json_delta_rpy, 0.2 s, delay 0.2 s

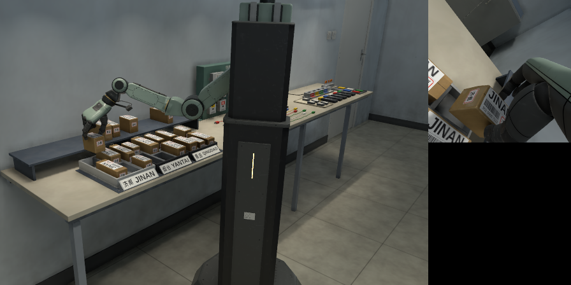R -69 747 92, 19 30 -94, -85 52 -1, 34, tips 19 20 149, 19 92 150, 8 54 75, -14 52 67. Base. Camera -1602 -93 666, 93 17 -34, 19 -98 3

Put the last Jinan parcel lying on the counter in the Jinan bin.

{"arm": {"position": {"x": -0.9, "y": 0.8, "z": -10.6}, "rotation": {"roll": -0.1, "pitch": 0.0, "yaw": 0.1}, "grip": 0.16}}
